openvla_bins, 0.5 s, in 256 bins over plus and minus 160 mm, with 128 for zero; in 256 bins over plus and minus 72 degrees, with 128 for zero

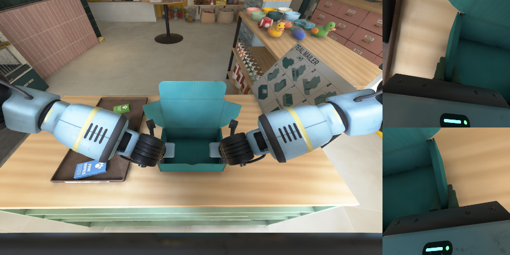R 117 94 578, 0 19 98, 100 0 0, 9. L -113 92 577, -1 16 99, 100 1 1, 9. Base. Head 0 50. Camera 539, 0 -64 -77

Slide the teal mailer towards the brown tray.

128 128 128 128 128 128 19 128 128 128 128 128 128 19 151 182 129 128 128
